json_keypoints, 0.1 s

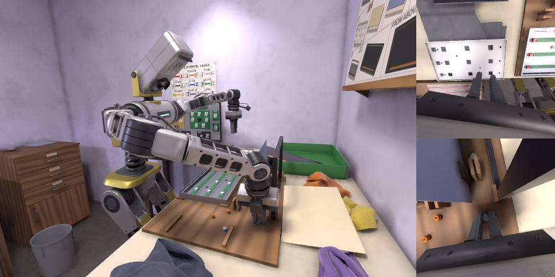R 530 -222 27, 4 34 -94, 99 -11 0, 14. L 359 360 203, 0 0 -100, -36 -93 0, 18. Base. Camera 550 -805 401, -28 94 -20, 96 28 -4
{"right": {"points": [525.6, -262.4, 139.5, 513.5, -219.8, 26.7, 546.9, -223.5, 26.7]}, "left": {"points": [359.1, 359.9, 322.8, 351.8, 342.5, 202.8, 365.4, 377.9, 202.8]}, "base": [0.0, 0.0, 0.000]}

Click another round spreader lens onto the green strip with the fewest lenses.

{"right": {"points": [524.7, -262.3, 141.5, 519.2, -220.4, 28.7, 539.1, -222.6, 28.7]}, "left": {"points": [359.1, 359.8, 323.0, 351.8, 342.4, 203.0, 365.4, 377.8, 203.0]}}
